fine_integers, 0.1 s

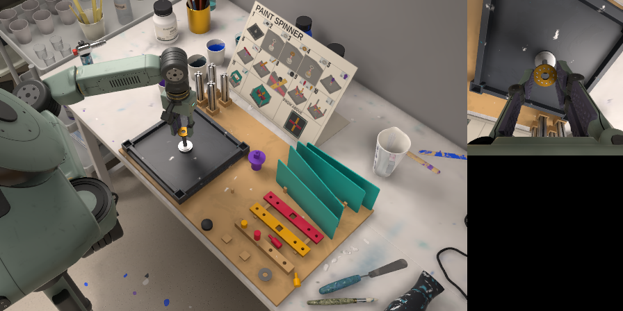R 598 180 118, 0 0 -100, -47 88 0, 32. Camera 146 -634 1195, 37 48 -80, 78 -62 -1
59761,17978,11825,7613,-30448,-9,3248

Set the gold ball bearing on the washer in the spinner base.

59763,17936,11742,7628,-30455,-16,2465
